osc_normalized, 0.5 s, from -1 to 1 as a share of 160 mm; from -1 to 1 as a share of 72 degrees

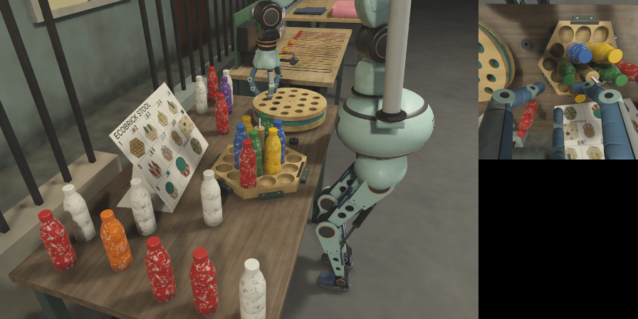R 316 177 264, 0 -1 -100, 49 87 0, 50, tips 0 -33 146, 28 17 147, -29 17 146. Base. Camera 4 1287 724, 30 -79 -54, -94 -33 -4

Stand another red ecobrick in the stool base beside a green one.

[0.000, 0.000, 0.000, 0.000, 0.000, 0.000, 0.30, 0.000, 0.000, 0.000, 0.000, 0.000, 0.000, 0.000, 0.000, 0.000, -0.001, -0.194, 0.000]
